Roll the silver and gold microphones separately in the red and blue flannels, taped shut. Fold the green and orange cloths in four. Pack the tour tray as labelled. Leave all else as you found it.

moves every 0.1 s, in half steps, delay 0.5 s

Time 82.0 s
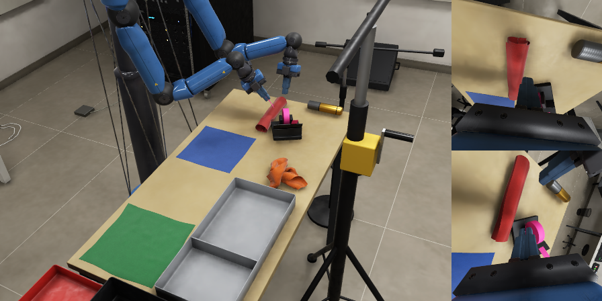C537 R535760679556583504582444507002e427738664 L556771705482593468587500452000e491733745

R500508518500530496500
R500510518500528496500
R500514518498524496500
R503514519498518496500
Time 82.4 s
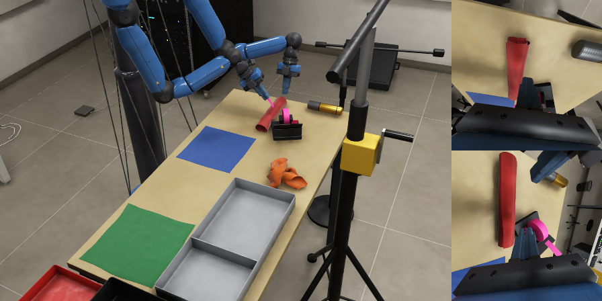C537 R534762683559580488579440485002e427738667 L556771705482593468587500452000e491733745

R505514518501512497500
R504518516502506499500
R504528516500502500500
R504536513
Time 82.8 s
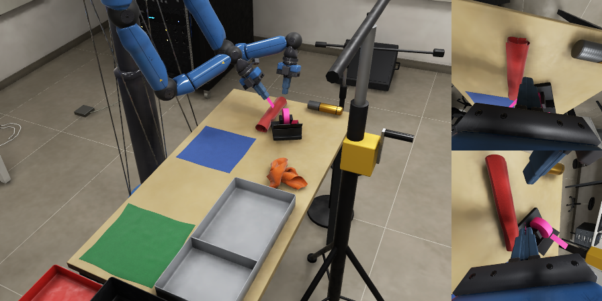C537 R535765687558578474571437469002e429737671 L556771705482593468587500452000e491733745

R502524508
hold
hold
R500500500
